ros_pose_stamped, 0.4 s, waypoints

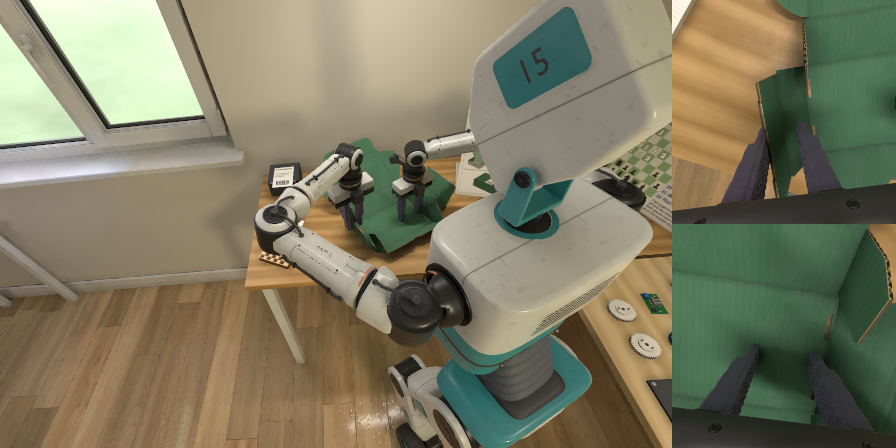R 496 -94 775, 0 0 -100, 6 -100 0, 58. L 489 127 859, 0 0 -100, 6 -100 0, 30. Base. Camera -159 433 1648, 63 -24 -74, -45 -89 -9
right_pose: {position: {x: 0.4955, y: -0.0940, z: 0.7748}, orientation: {x: -0.999, y: -0.032, z: -0.002, w: 0.000}}
right_gripper: {position: 0.0583}
left_pose: {position: {x: 0.4894, y: 0.1272, z: 0.8592}, orientation: {x: 1.000, y: 0.029, z: 0.001, w: 0.000}}
left_gripper: {position: 0.0302}
base: {forward: 0.0000, left: 0.0000, turn_left: 0.000}

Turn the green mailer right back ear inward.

right_pose: {position: {x: 0.4943, y: -0.0948, z: 0.7609}, orientation: {x: -0.999, y: -0.032, z: 0.000, w: 0.000}}
right_gripper: {position: 0.0582}
left_pose: {position: {x: 0.4909, y: 0.1274, z: 0.9050}, orientation: {x: 1.000, y: 0.029, z: -0.001, w: -0.001}}
base: {forward: 0.0000, left: 0.0001, turn_left: 0.000}
